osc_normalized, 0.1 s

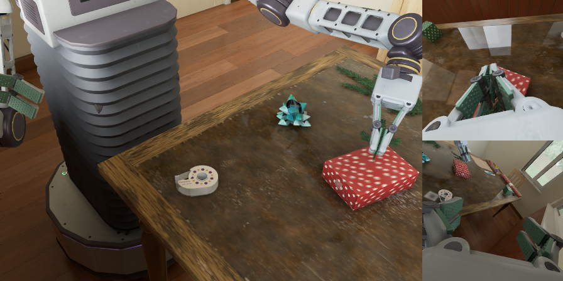R 504 -366 285, 78 49 -40, 62 -71 33, 112. L 796 192 121, 31 -68 -66, -91 -43 1, 3. Camera 1068 -457 662, -59 48 -65, 63 77 0

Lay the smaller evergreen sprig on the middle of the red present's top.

[0.000, 0.000, 0.000, 0.000, 0.000, 0.000, -1.00, 0.001, -0.004, -0.049, 0.000, 0.000, 0.000, 1.00]
